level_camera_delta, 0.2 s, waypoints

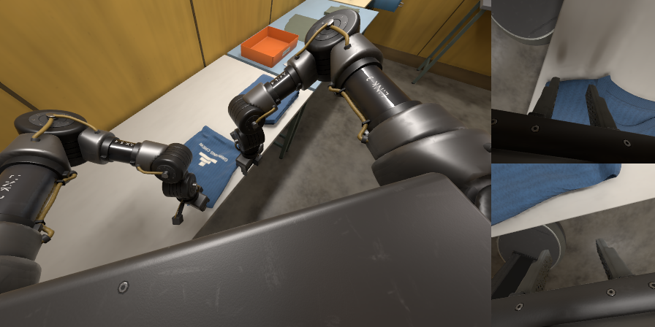R 20 589 325, 4 100 6, 59 -7 81, 64. L -185 641 180, 0 100 0, -90 0 44, 39. Base. Head -15 60. Camera 1491, 0 87 50, 100 0 0

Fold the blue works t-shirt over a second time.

R500500500500500500500 L500503500500500500500 B500500500
